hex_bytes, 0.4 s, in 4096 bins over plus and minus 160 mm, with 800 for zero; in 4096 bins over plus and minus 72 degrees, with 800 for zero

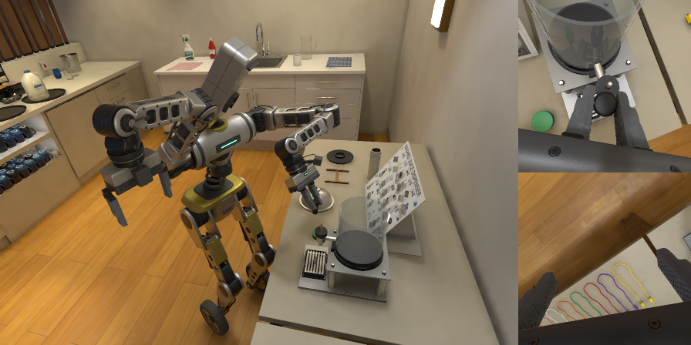R -293 426 539, 0 100 0, 63 0 77, 110. L 135 653 779, 41 82 -40, -70 0 -71, 22. Base. Camera 941, -4 55 83, 100 8 0

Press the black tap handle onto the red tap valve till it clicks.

8008008008008008000008DF871944800800800FFA800800800
